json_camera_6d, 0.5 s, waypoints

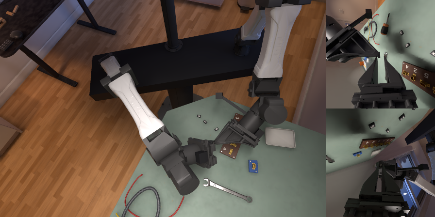R 161 118 612, 90 -15 41, -13 -99 -7, 9. L 186 109 617, -55 80 25, 28 -10 95, 18. Camera 738, -16 -40 -90
{"right": {"position": [0.161, 0.118, 0.612], "rotation": [-0.412, -0.010, 0.911, -0.129, -0.989, -0.069], "gripper": 0.009}, "left": {"position": [0.186, 0.109, 0.617], "rotation": [-0.788, -0.592, 0.169, 0.281, -0.102, 0.954], "gripper": 0.018}}

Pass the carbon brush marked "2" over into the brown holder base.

{"right": {"position": [0.161, 0.118, 0.611], "rotation": [-0.411, -0.009, 0.912, -0.130, -0.989, -0.068], "gripper": 0.005}, "left": {"position": [0.185, 0.111, 0.613], "rotation": [-0.787, -0.594, 0.170, 0.281, -0.100, 0.954], "gripper": 0.018}}
